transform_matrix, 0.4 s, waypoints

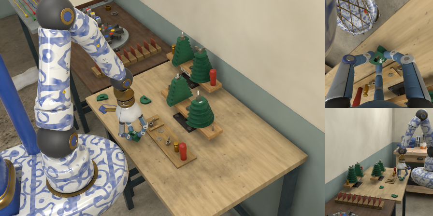R 271 192 38, 0 0 -100, 76 65 0, 26, tips 0 -20 146, 18 11 146, -19 11 146. Base. Camera 257 -822 1040, 10 74 -67, 97 -21 -10
matrix: -0.649 0.761 0.003 0.271 0.761 0.649 0.003 0.192 0.000 0.004 -1.000 0.038; gripper: 0.026; thumb: 0.000 -0.020 0.146; index: 0.018 0.011 0.146; middle: -0.019 0.011 0.146
base: 0.000 0.000 0.000

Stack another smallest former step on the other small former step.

matrix: -0.211 0.977 0.005 0.333 0.977 0.211 0.004 0.181 0.003 0.006 -1.000 0.105; gripper: 0.011; thumb: 0.000 -0.006 0.140; index: 0.001 0.001 0.137; middle: -0.004 0.002 0.138
